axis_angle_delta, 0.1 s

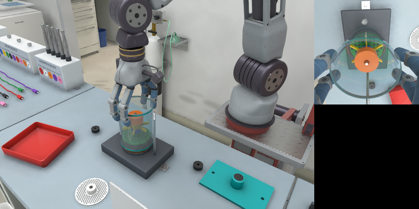R 705 -181 156, -1 -1 -100, 100 2 -1, 84, tips 18 -51 147, 18 48 147, -18 49 147, -18 -51 147. Base. Camera 1080 207 511, -65 -54 -53, -64 77 0

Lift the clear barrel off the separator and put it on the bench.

position: 0.0 0.0 4.3; gripper: 6.9; thumb: 0.0 0.9 0.0; index: 0.0 -1.8 -0.1; middle: 0.0 -1.9 -0.1; ring: 0.0 2.2 -0.1
base: 0.0 0.0 0.0
